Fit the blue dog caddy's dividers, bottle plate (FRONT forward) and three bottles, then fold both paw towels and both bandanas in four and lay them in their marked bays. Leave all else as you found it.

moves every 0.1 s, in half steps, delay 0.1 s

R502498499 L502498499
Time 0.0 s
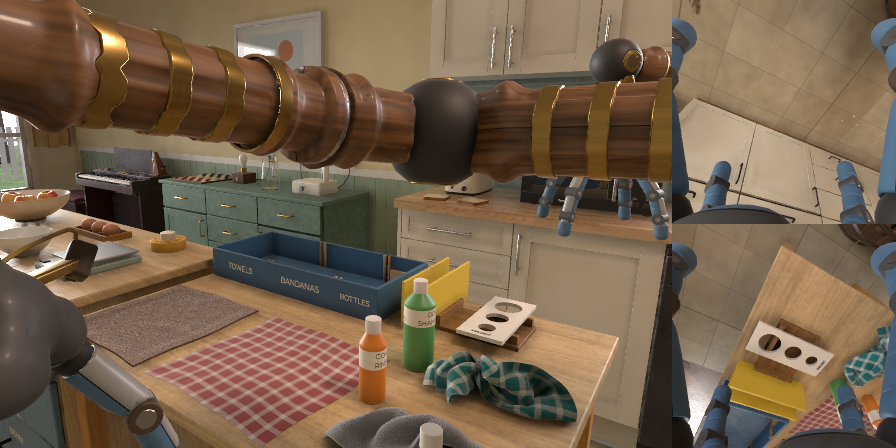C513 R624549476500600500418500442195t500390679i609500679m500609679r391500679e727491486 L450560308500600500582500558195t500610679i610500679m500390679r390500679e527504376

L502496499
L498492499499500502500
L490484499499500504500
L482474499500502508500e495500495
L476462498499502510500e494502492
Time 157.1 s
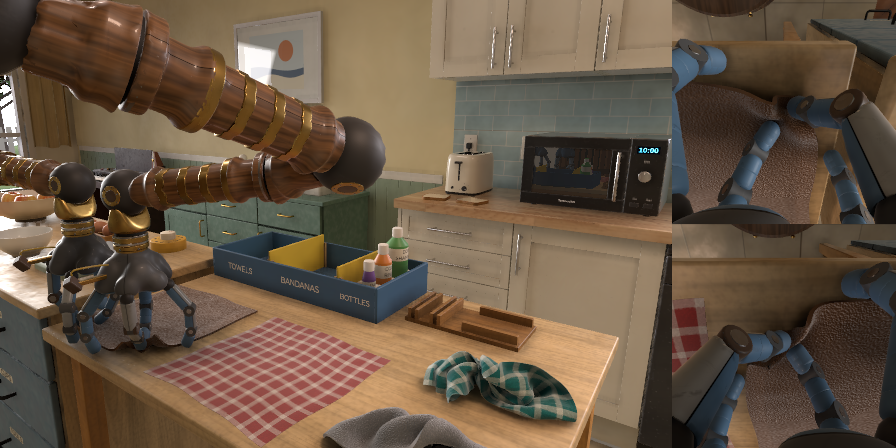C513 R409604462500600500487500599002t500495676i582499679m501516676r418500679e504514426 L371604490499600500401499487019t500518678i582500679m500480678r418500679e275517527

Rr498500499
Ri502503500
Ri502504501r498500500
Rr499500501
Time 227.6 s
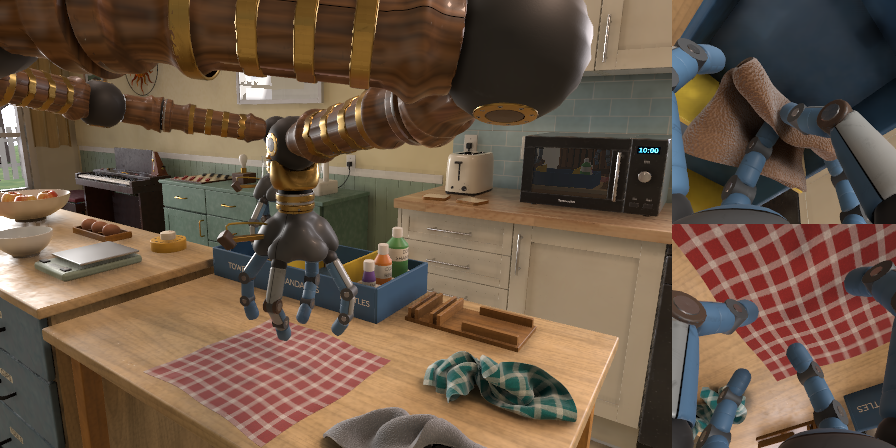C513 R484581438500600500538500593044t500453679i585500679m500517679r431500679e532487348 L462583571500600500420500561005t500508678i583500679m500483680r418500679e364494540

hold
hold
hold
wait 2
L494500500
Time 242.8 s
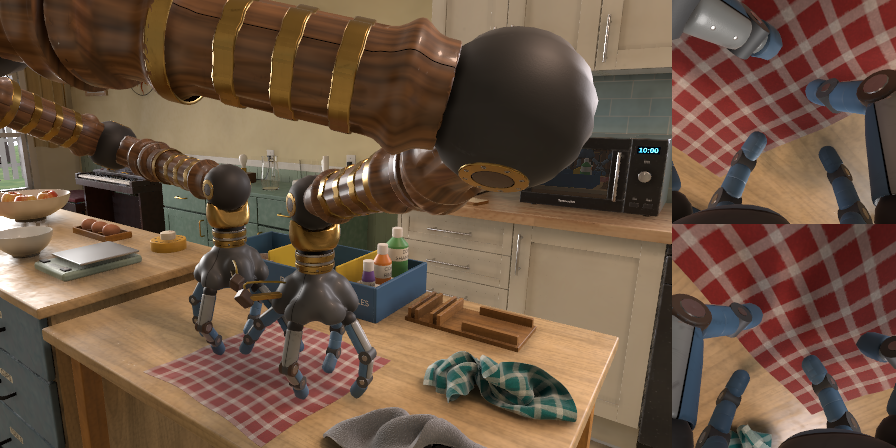C513 R492603430499600500547500588064t500458679i640500661m500541679r428500679e528499338 L453603463500600500453500412064t500542679i639500661m500458679r427500679e373518529

R496506499 L496510499
R496504499 L496506499
L496504499
Lm501499499
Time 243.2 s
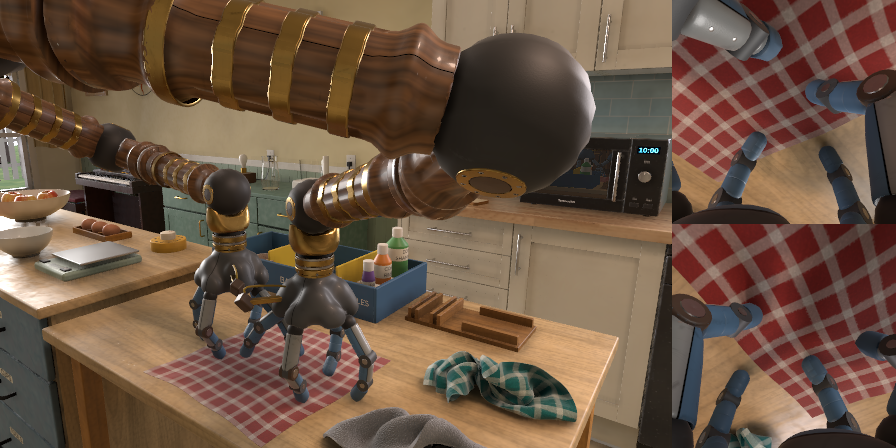C513 R492604430500600500547500588064t500458679i640500661m500542679r428500679e528500338 L453604463500600500453500412064t500542679i639500661m500458679r427500679e373518529

R498502499t500499500r499499500 Lm501498499
Lm502498499
Rt500511500m500493501 Lm500499500
Rt500509502 Lm500501501r501501500
R496502499500500500500t500508502m500493501 Lm499501501r502501500
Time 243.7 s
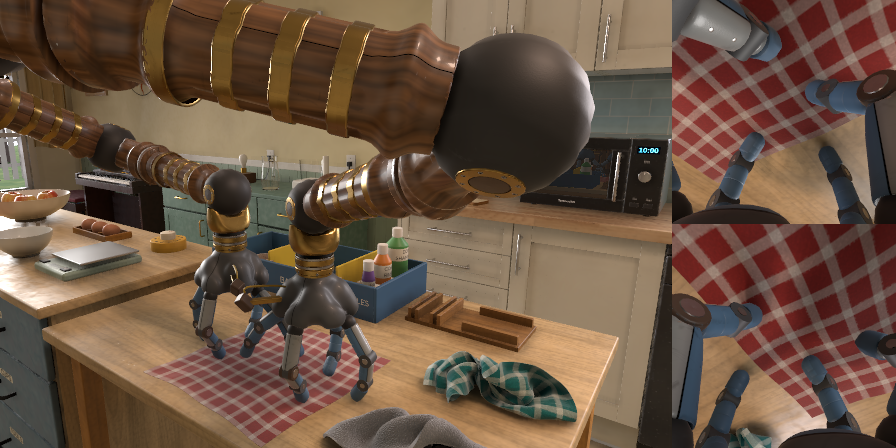C513 R492604430500600500547500588057t500463679i640500661m500539679r428500679e528500338 L453604463499600500453500412065t500542678i639500661m501457678r427500679e373519528

Rm500493501 Lr502501499
Rm500493501 Lm499502500
Rm500493501r500501500 Lr499500500
Rm499493500 Lm498503500
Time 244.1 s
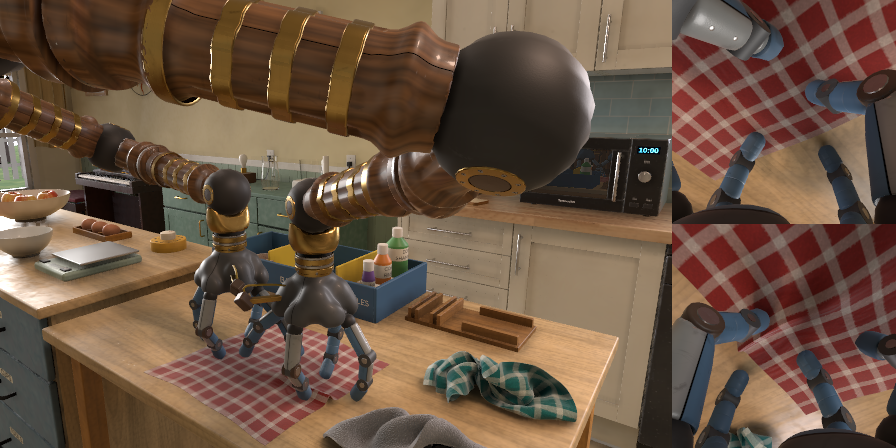C513 R492603429500600500547500588045t500466681i640500661m501531680r427499679e528499338 L453604463500600500453500412065t500542678i639500661m500458679r430501678e373519529

Rm499492499
R498506499m499492498
Rm499494499 Lm498499501
Lm499497501
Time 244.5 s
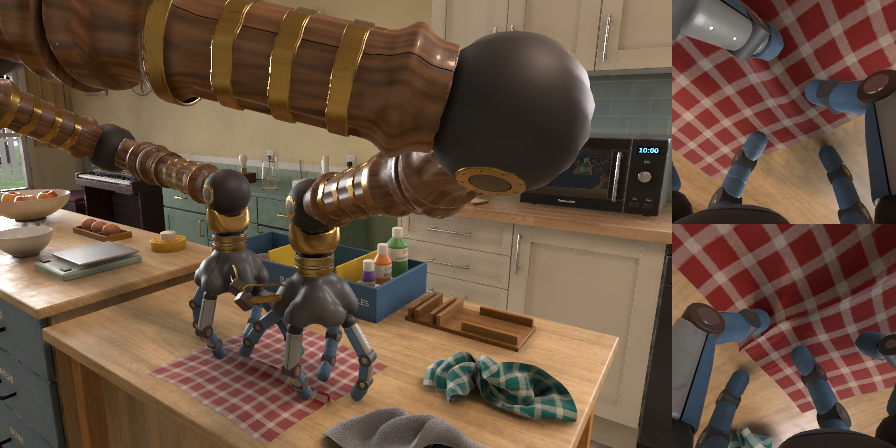C513 R492604429499600500547501588035t500467681i640500661m500522679r427500679e529499338 L453604463500600500453500412062t500542678i639500661m499460679r428501679e373519529

Rm500499500 Lm499495501
Lm500493501
Lt500489501m500495501
Lt500491502m501507501r500499500
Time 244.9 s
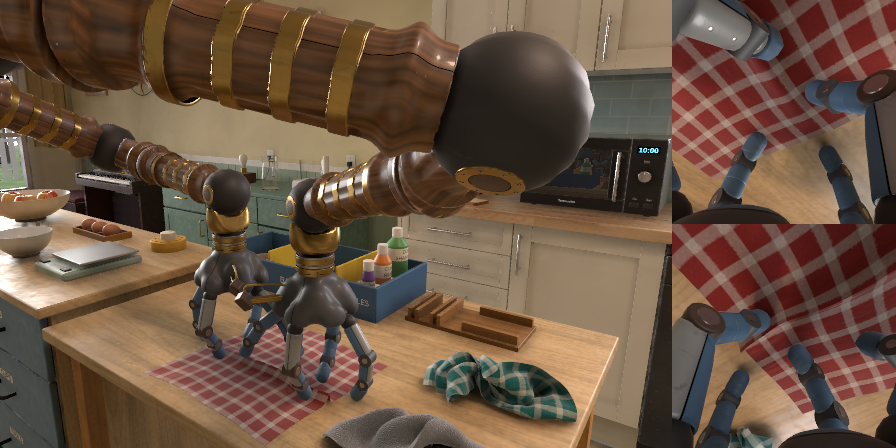C513 R492604429499600499547501588033t500467681i640500661m500520679r427500679e529499338 L452604463500600500453500412063t500540679i639500661m499457679r428500679e373519529

Lt500491502m501507501
Lt500490501
Lt500488499
Lm500502500
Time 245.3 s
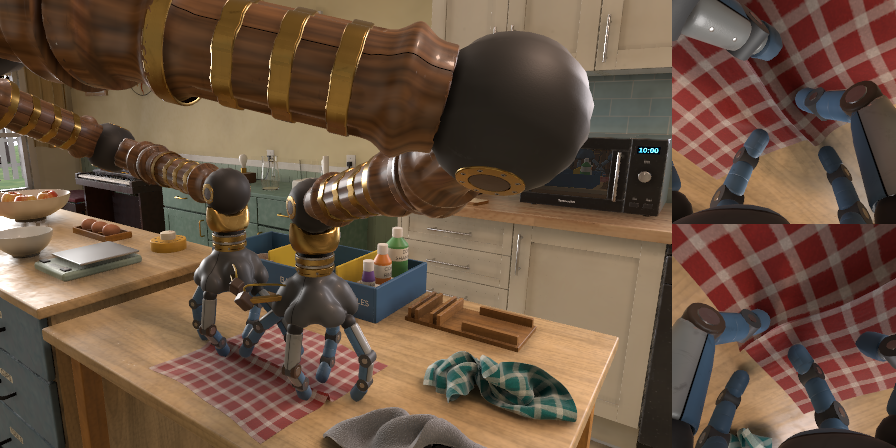C513 R492604429499600499547501588033t500467681i640500661m500520679r427500679e529499338 L452604463500600500453500412042t500525680i639500661m500463680r428500679e373519529

Lm500503500
hold
hold
L496504499
hold
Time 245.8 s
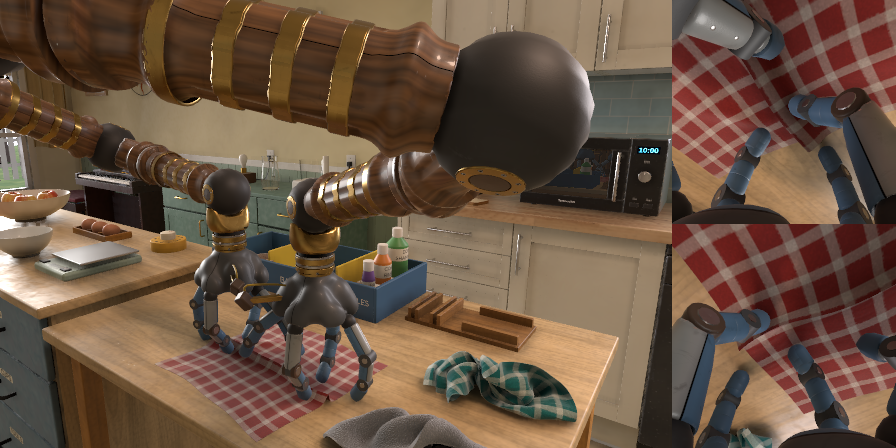C513 R492604429499600499547501588033t500467681i640500661m500520679r427500679e529499338 L453604463500600501453501412035t500520679i639500661m500465680r428500679e373518529

hold
Rt500510498m500490497
Rt500512500
Rt500510500m500490496
Rm500489495
Rt500502500m500489495
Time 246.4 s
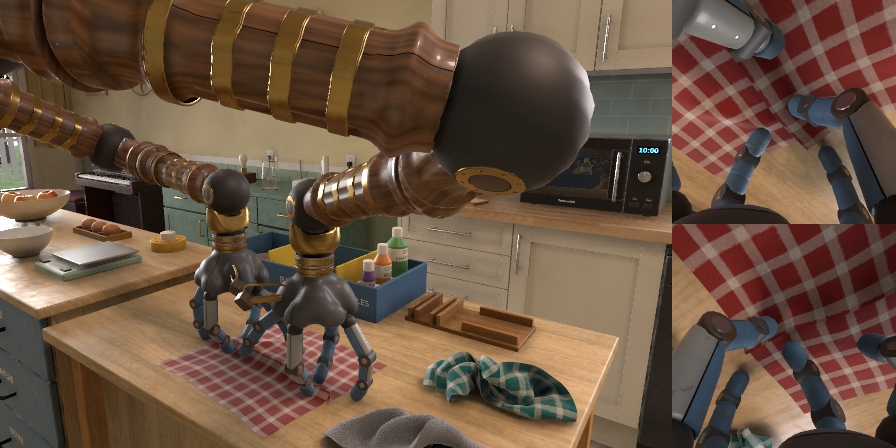C513 R491604429499600499547501588011t500478681i640500661m500508675r427500679e529499338 L453604463500600501453501412035t500520679i639500661m500466680r428500679e373518529

Rm500491496
hold
hold
Rm500499499
hold
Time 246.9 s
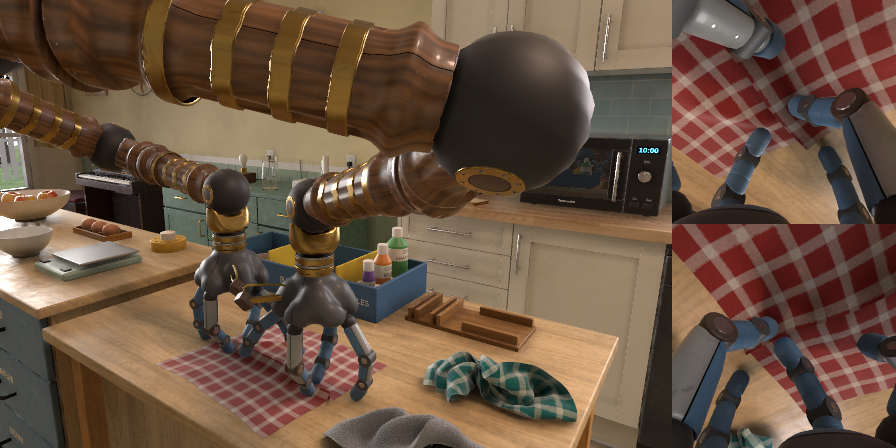C513 R491604429499600499547501588001t500478681i640500661m500499670r427500679e529499338 L453604463500600501453501412035t500520679i639500661m500466680r428500679e373518529

hold
Lt500487497m500507499
Lm500507500
Lt500486496m500506501
Lt500489495
Lt500492496
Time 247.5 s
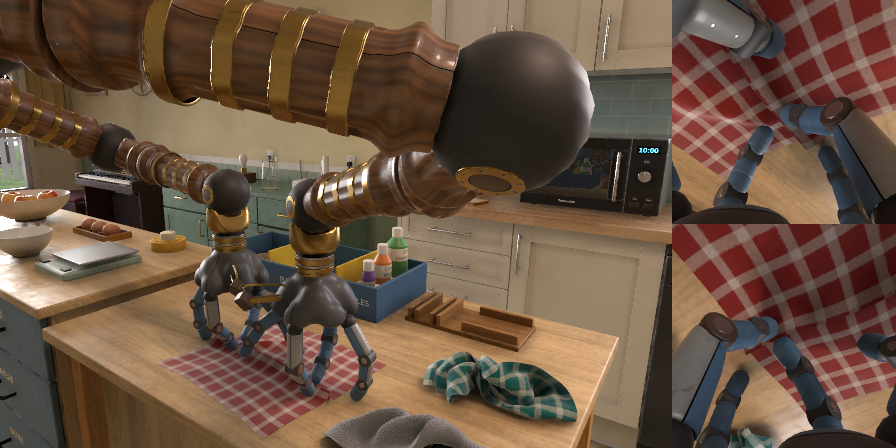C513 R492604429499600499547501588001t500478681i640500661m500499670r427500679e529499338 L453604464500600501453501412015t500506675i639500661m500471680r428500679e373518529

hold
hold
hold
hold
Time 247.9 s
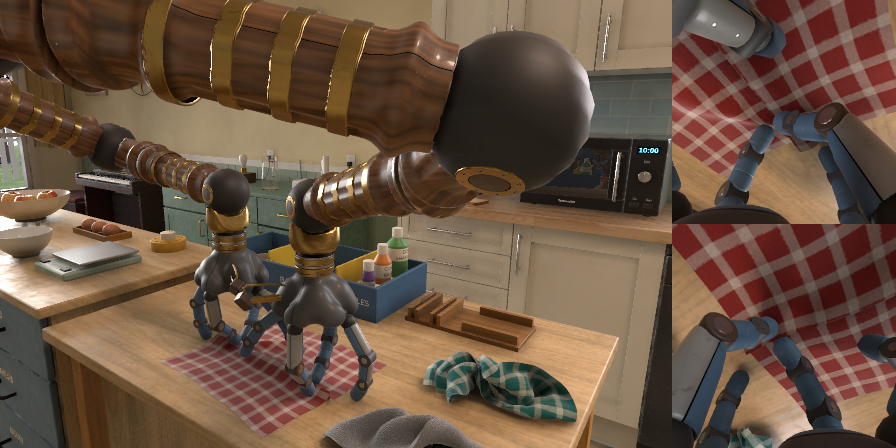C513 R492604429499600499547501588001t500478681i640500661m500499670r427500679e529499338 L453604464500600501453501412008t500499672i639500661m500471680r428500679e373518529

hold
Rm500504504
Rm500513508
hold
Rm500511505
Rm500506502
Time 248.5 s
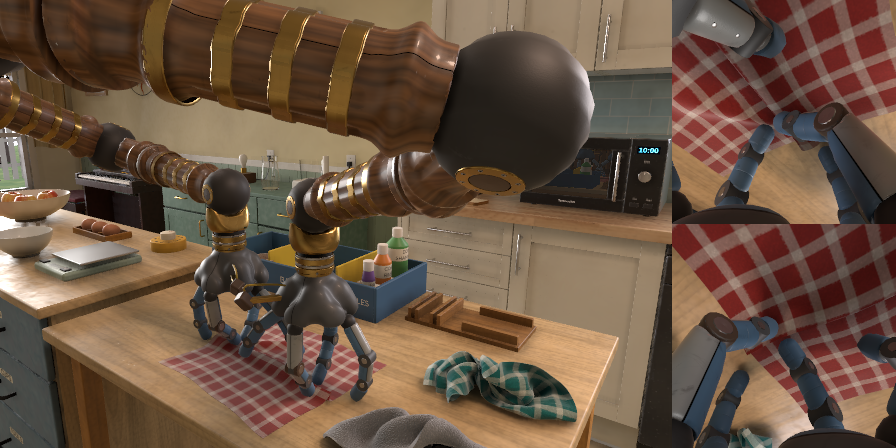C513 R492604429499600499547501588012t500478681i640500661m500510677r427500679e528499338 L453604464500600501453501412008t500499672i639500661m500471680r428500679e373518529

Rm500504501
hold
hold
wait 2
Lt500516507
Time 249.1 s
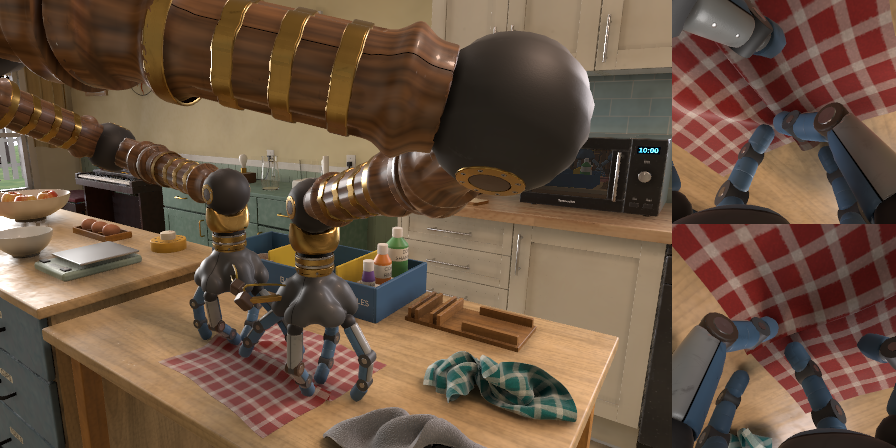C513 R492604429499600499547501588017t500478681i640500661m500515679r427500679e528499338 L453604464500600501453501412008t500499672i639500661m500471680r428500679e373518529

hold
hold
Lt500504502
hold
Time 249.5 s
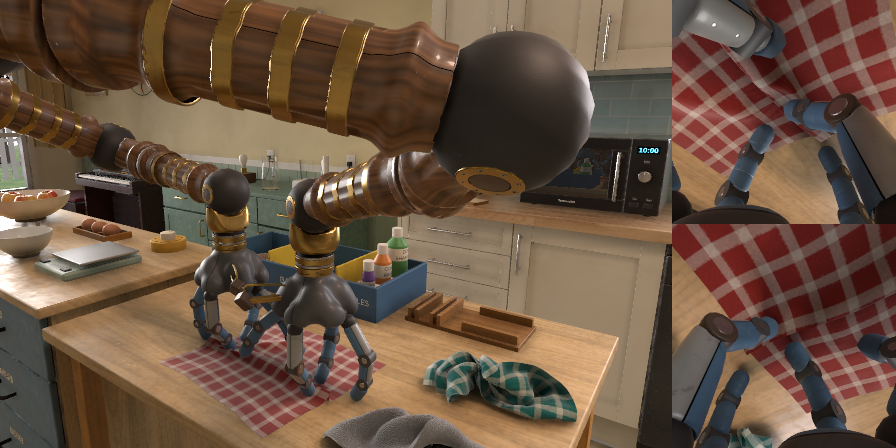C513 R492604429499600499547501588017t500478681i640500661m500515679r427500679e528499338 L453604464500600501453501412024t500515679i639500661m500471680r428500679e373518529

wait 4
R499504502 L497504497
R499502502 L497502497
hold
Rt500503500
Rt500505499
Rt500506499
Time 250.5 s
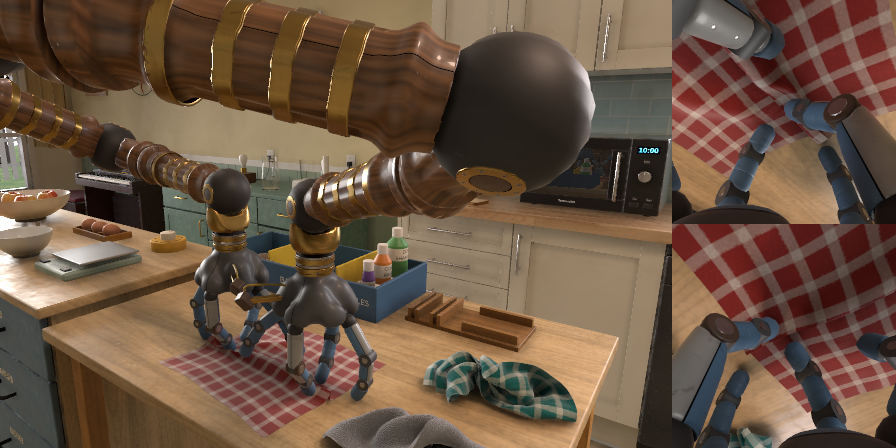C513 R492604429499600500547500588014t500481680i640500661m500515679r427500679e528499338 L453604464500600501453501412023t500515679i639500661m500472680r428500679e373518529

Rt500506499
Rt500508497
Rt500508497
Rt500504497
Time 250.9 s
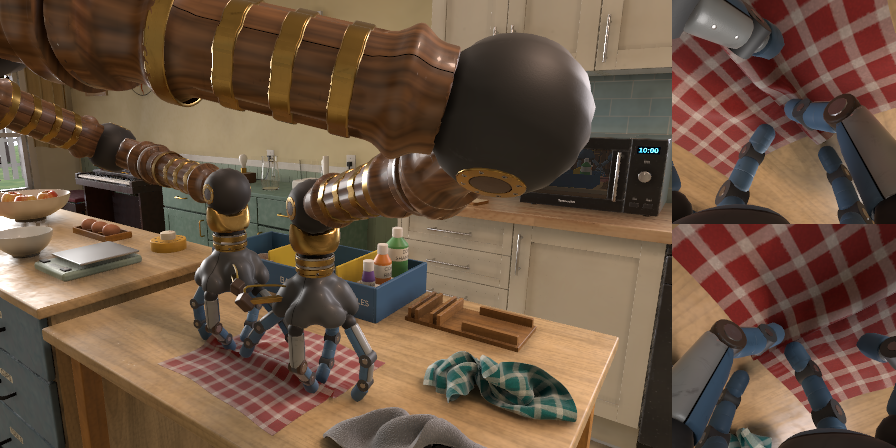C513 R492604430500600500547500588005t500490678i640500661m500514678r427500679e528500338 L453604464500600501453501412023t500515679i639500661m500472680r428500679e373518529

Rt500497500r501500500
Rt500495502
Rt500495502r501499500
hold
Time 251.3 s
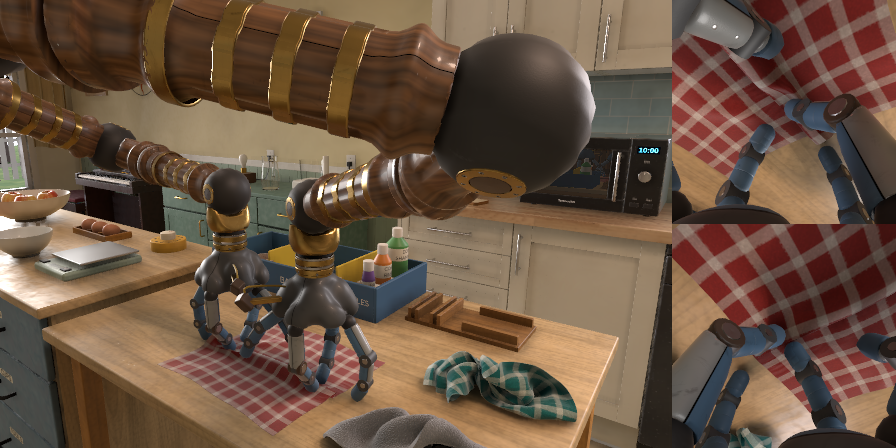C513 R492604430500600500547500588009t500486678i640500661m500514678r428500679e528500338 L453604464500600501453501412023t500515679i639500661m500472680r428500679e373518529

hold
Rr501500500
hold
hold
Rr501501500 Lm500507500
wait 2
Rr500501501
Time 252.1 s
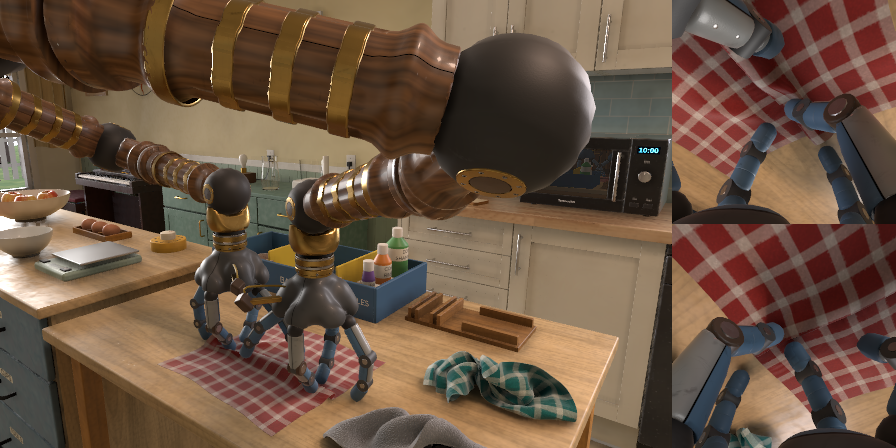C513 R492604429500600500547500588009t500486678i640500661m500514678r428500679e528500338 L453604464500600501453501412018t500515679i639500661m500477680r428500679e373518529

hold
Rr499501501
hold
Rr498500499
Rr497499499
Rr497499498
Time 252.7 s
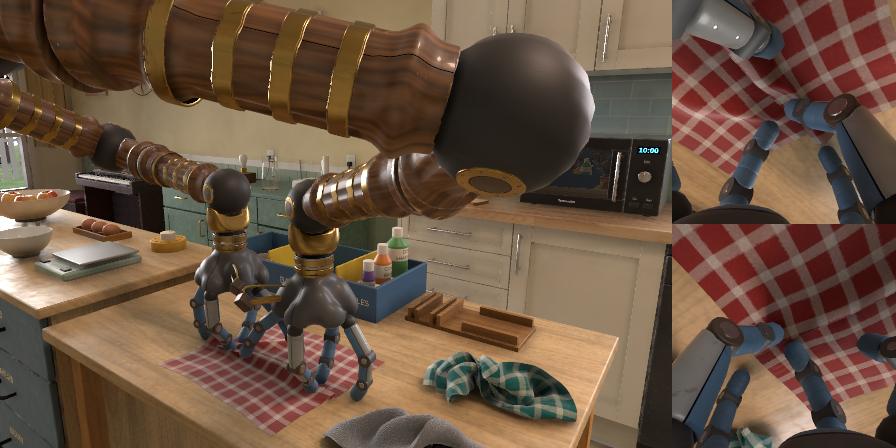C513 R492604429500600500547500588009t500486678i640500661m500515679r428500679e528500338 L453604464500600501453501412016t500515679i639500661m500479680r428500679e373518529

hold
Rr501500500
L494500498
R498496499 L494498498
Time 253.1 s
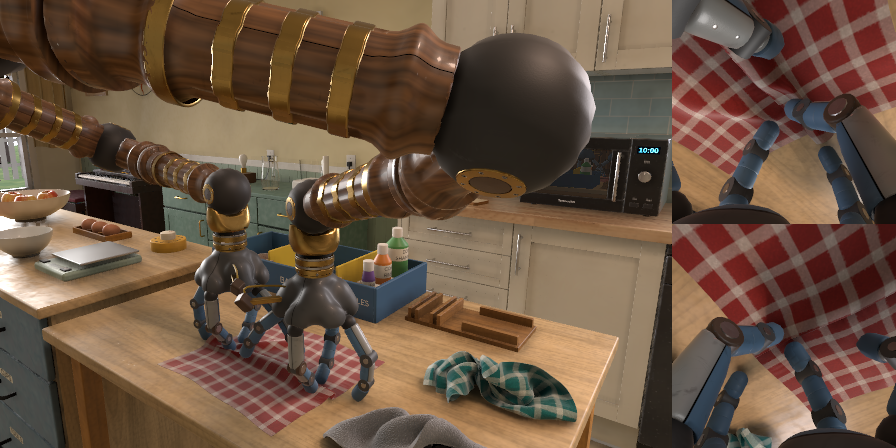C513 R492604429500600500547500588009t500486678i640500661m500514678r426500678e528500338 L453604464500600501453501412016t500515679i639500661m500479680r428500679e373518529

R498492499r501500501 L496496499m500502500
R496488499 L498490499m500503500
R496484499 L498482499
R498480499 L496478499
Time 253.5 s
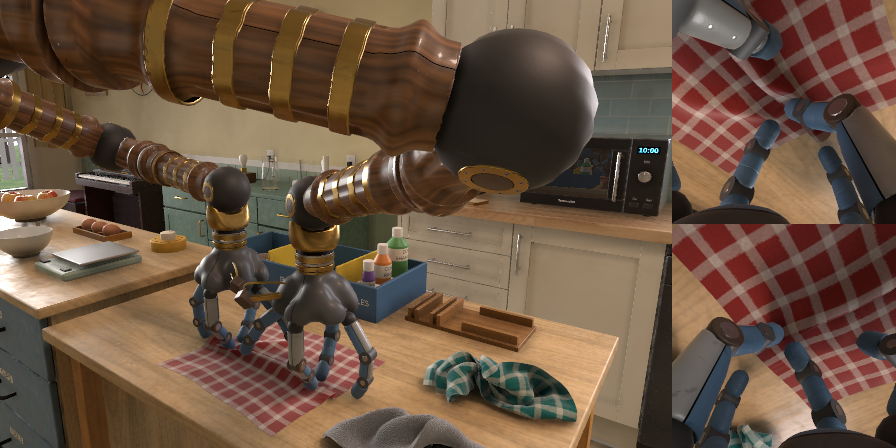C513 R492602429500600500547500588009t500486678i640500661m500515679r427500679e529498337 L453602463500600500453500412014t500515679i639500661m500481680r428500679e373518529

R498478501 L496478499
R498478501 L498478499e505486503
R496480499 L498482499e505486503
R497486497 L498488499
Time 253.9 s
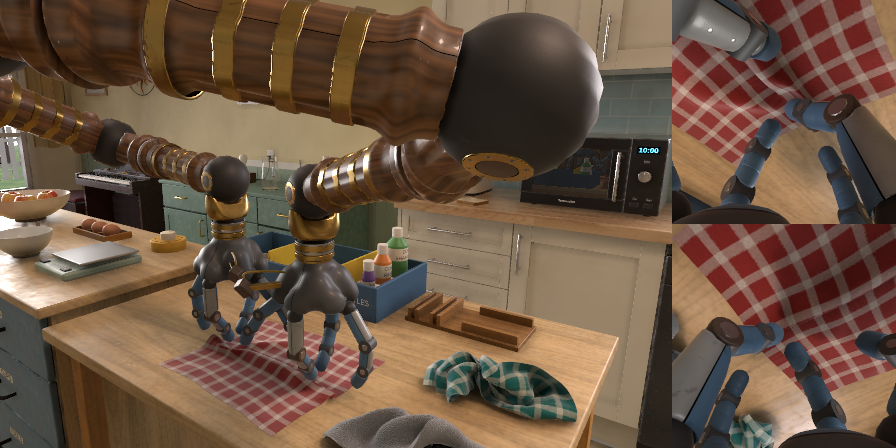C513 R492597430500600500547500588009t500486678i640500661m500515679r427500679e529496337 L453597463500600500453500412013t500515679i639500661m500482680r428500679e373515530

R498492499 L498492499
hold
hold
R498498499
hold
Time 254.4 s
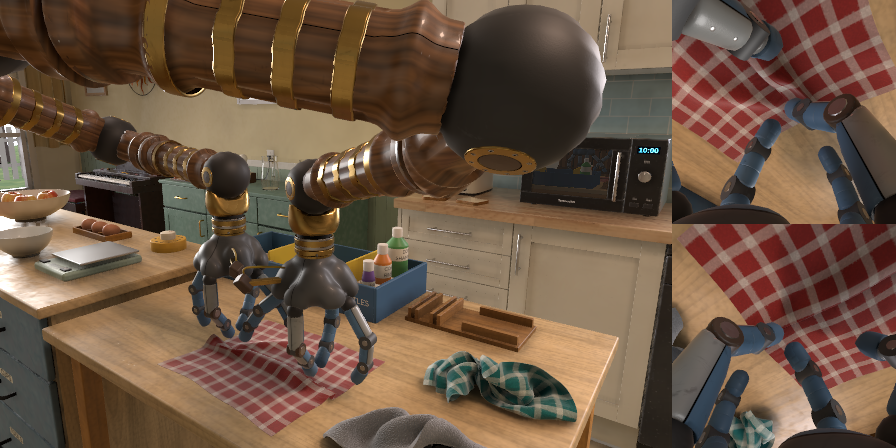C513 R492596429500600500547500588009t500486678i640500661m500515679r427500679e529495337 L453596463500600500453500412013t500515679i639500661m500482680r428500679e374515530

Rt500499501m500501501 L496498499
Rt500486505i501500499m500514505r490500501
Rt500459510i503500498m500545510r469500499
Rt500432507i501500500m500566507r442500488
Rt500425497i504500498m500576497r449500486
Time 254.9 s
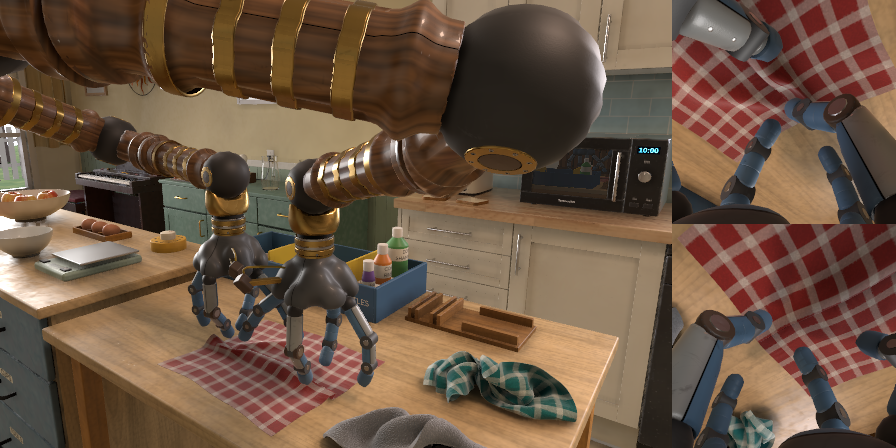C513 R492596429500600500547500588086t500446689i642500659m500552688r397500679e529495337 L453596463500600500453500412013t500515679i639500661m500482680r428500679e374515530

Rm500557491r461500483
Rt500469491i503500498m500534491r479500486
Ri502500499r488500490
hold
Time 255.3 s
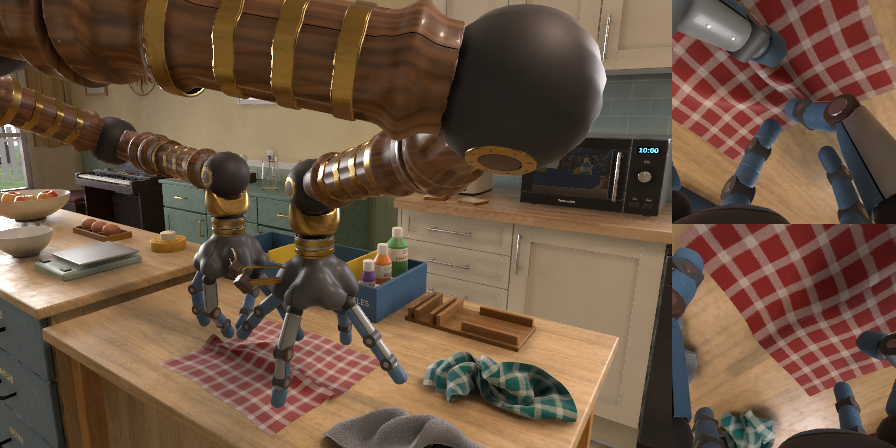C513 R492596429500600500547500588195t500392680i645500658m500607680r359500662e529495337 L453596463500600500453500412013t500515679i639500661m500482680r428500679e374515530

Rr495500496
Lt500502501m500498501r498500500
Rt500502500 Lt500519506i502500499m500482505r488500501
Rt500502500r496500496 Lt500545510i502500500m500450508r461500498
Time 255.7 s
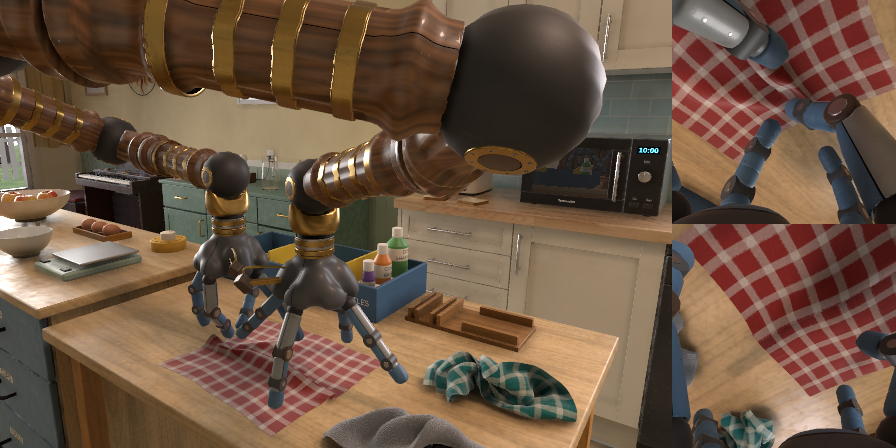C513 R492596429500600500547500588195t500389679i646500657m500609679r356500660e529495337 L453596463500600500453500412022t500520681i640500661m500478681r425500679e374515530

Lt500578503i505500498m500424502r440500487
Lt500569495i501500500m500427494r447500483
Rr496500496 Lt500549490i503500498m500451490r464500481
Rr497500497 Lt500523493r483500488
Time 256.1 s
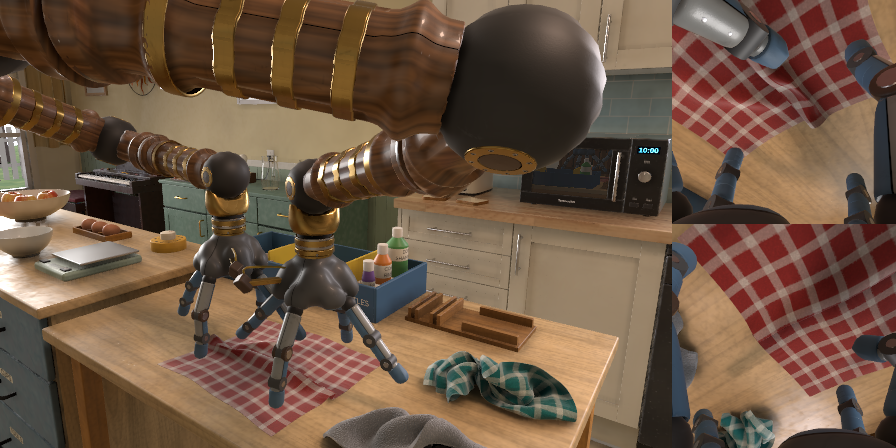C513 R492596429500600500547500588195t500390679i646500657m500609679r357500661e529495337 L453596463500600500453500412182t500601682i643500659m500399682r363500665e374515530

Lt500510497r491500493
Lm500497499
Rr497500497 Lr498500498
Rt500505500m500495499r496500496 Lt500487500m500505500
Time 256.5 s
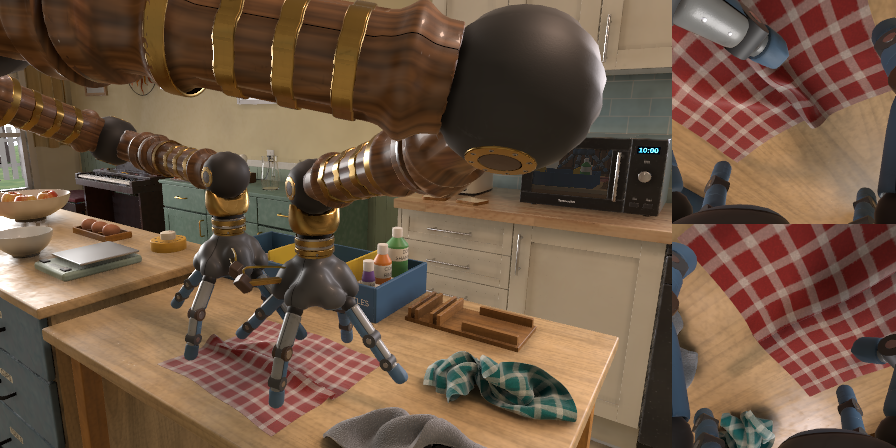C513 R492596429500600500547500588195t500390679i646500657m500609679r358500661e529495337 L453596463500600500453500412195t500611679i646500657m500390679r355500658e374515530

Rt500511500m500490499 L498500499t500486500m500511500
Rt500512500m500489500 Lm500512500
Rt500510500m500489500 Lt500494499m500511500
Rt500506500m500488500 Lt500495500m500511500
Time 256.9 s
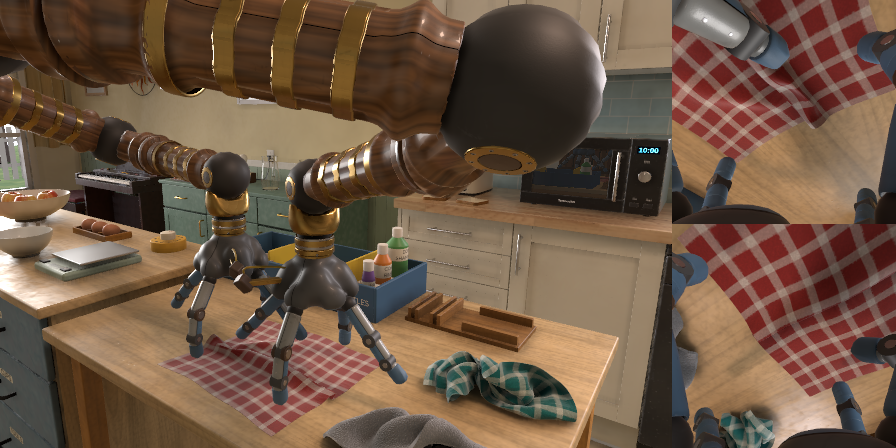C513 R492596429500600500547500588174t500403679i646500657m500597679r359500662e529495337 L453597463500600500453500412173t500596679i646500657m500403679r354500657e374515530

Rt500505500m500489500 Lt500496500m500511500
Rt500505500m500489500 Lt500495500m500511500
Rt500506500m500490500 Lt500493500m500510500
Rt500507500m500495500 Lt500492500m500505500
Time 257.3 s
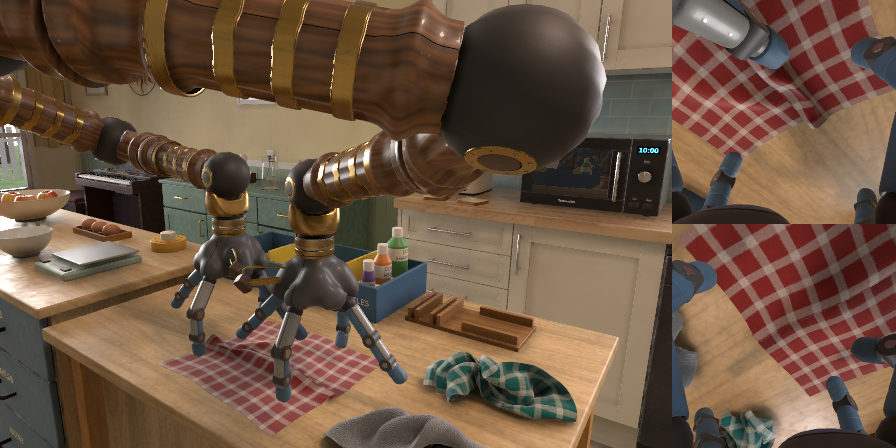C513 R492596429500600500547500588156t500410679i646500657m500585679r359500662e529495337 L453597463500600500453500412156t500590679i646500657m500415679r354500657e374515530

Rt500508500m500496500 Lt500492500m500504500
Rt500503500m500499500 Lt500499500m500503500
Rt500503500i498500501m500488500r497500497 Lt500494500i496500503m500517499r503500503
Rt500498500i499500500m500499500r495500496 Lt500501500i500501500m500501500r500501500
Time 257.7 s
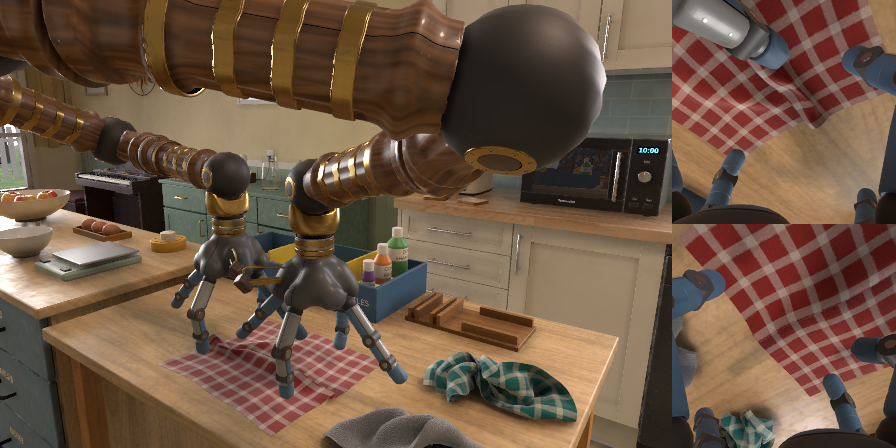C513 R492596429500600500547500588143t500417679i646500658m500579679r359500662e529495337 L453597463500600500453500412140t500583679i645500658m500423679r355500658e374515530

Rt500504500i500500499 Lt500499500i501500499m500499500r499500500
R498500499 Lt500499499m500492500
R498502499r496500496 L496500499t500498500
R496502499i501500500 L496502499t500498500
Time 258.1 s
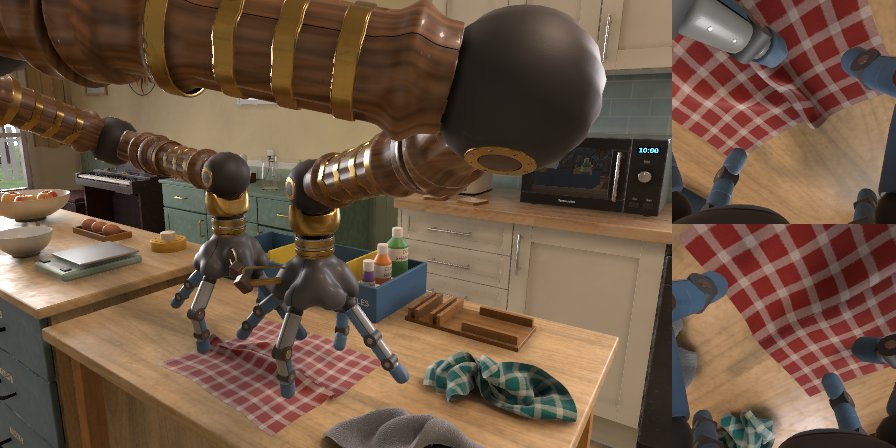C513 R492597429500600500547500588140t500420679i645500657m500579679r356500660e529495337 L453597463500600500453500412139t500581679i646500657m500422679r354500657e374515530

R496502499i500500501 L498504499
R498504499i500500501r496500496 L498504499
R498504499 L496504499
R496502499 L496504499
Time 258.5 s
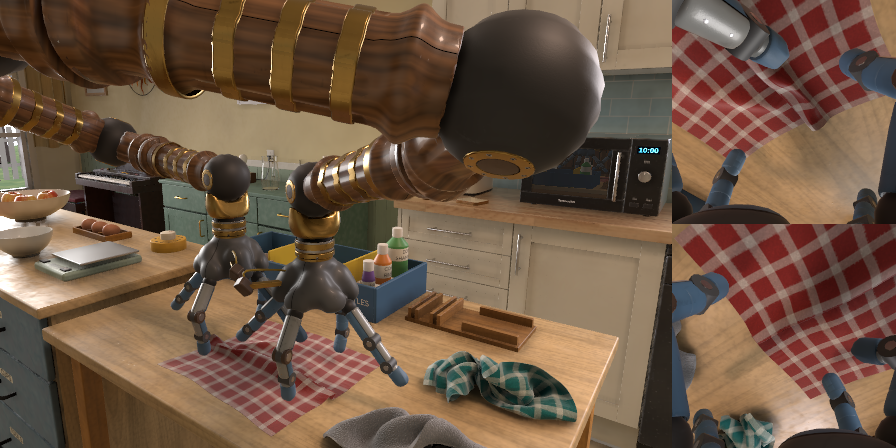C513 R492598429500600500547500588139t500420679i646500657m500579679r357500661e529496337 L453598463500600500453500412139t500580679i646500657m500421679r354500657e374515530

R496502499 L498504501
R498504499 L498504501
R498504499 L498504499
R496504499 L498504499
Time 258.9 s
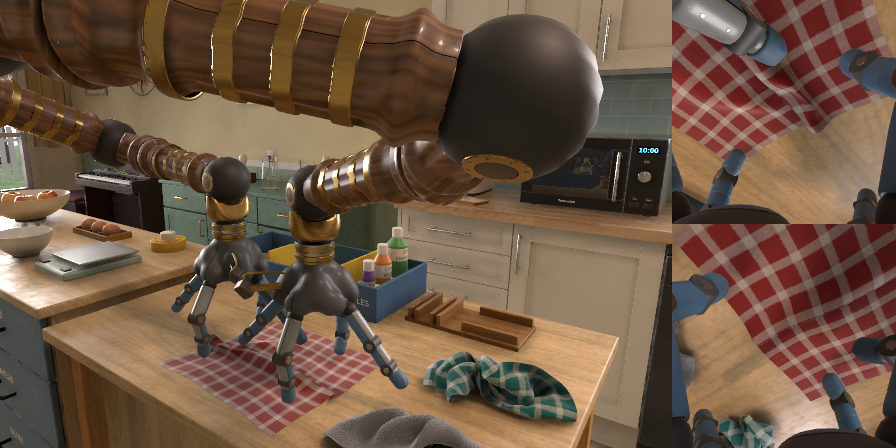C513 R492599429500600500547500588139t500420679i645500659m500579679r357500660e529497337 L453599463500600500453500412139t500580679i646500657m500421679r354500657e373516529

Re502496509 L496502499
R496502501 L496502499
R498504501 L498504499
R498504499 L498504501
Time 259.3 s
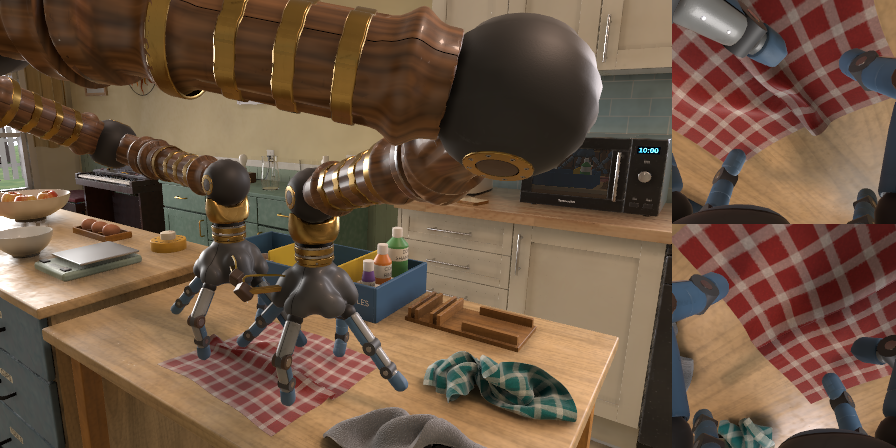C513 R492600430500600500547500588139t500420679i645500659m500579679r357500660e529497338 L452600463500600500453500412139t500580679i646500657m500421679r354500657e373517529

R498502499 L498504501
R498502499 L498504499
R498502501
R498502499 L498500499
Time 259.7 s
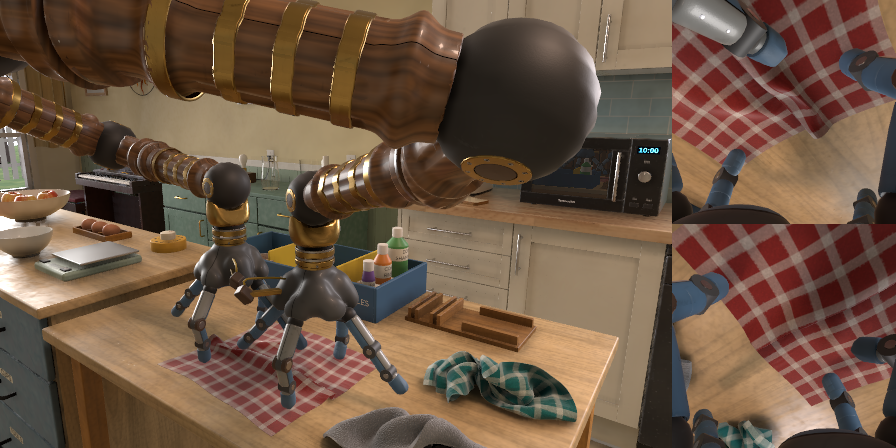C513 R492601429500600500547500588139t500420679i645500659m500579679r357500660e529497338 L453601463500600500453500412139t500580679i646500657m500421679r354500657e373517529

R496502499
L496500499
hold
hold
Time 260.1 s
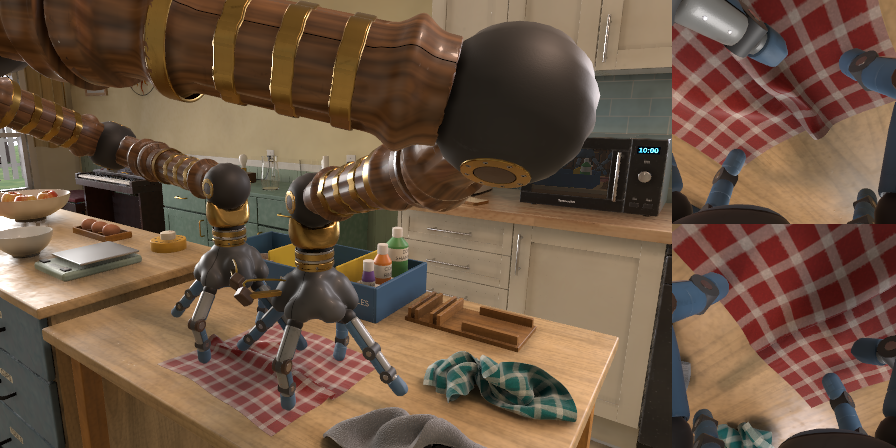C513 R492601429500600500547500588139t500420679i645500659m500579679r357500660e529498338 L452601463500600500453500412139t500580679i646500657m500421679r354500657e373517529

hold
L498500499
R498502499 L498502499
R498504499 L498506499
R498506499 L498508501
R498508499 L496508499
